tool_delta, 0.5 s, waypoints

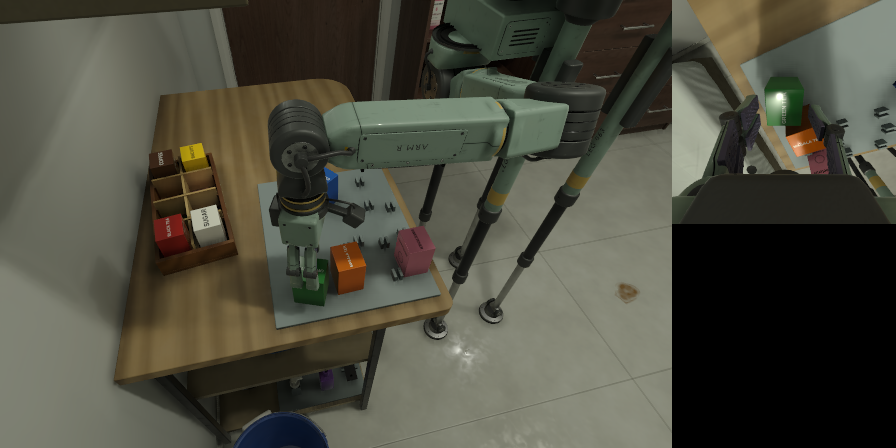R -42 502 356, 0 100 0, 15 0 99, 63. Base. Camera 1410, 0 75 66, 100 -1 0

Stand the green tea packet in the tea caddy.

R499500524 B500500500
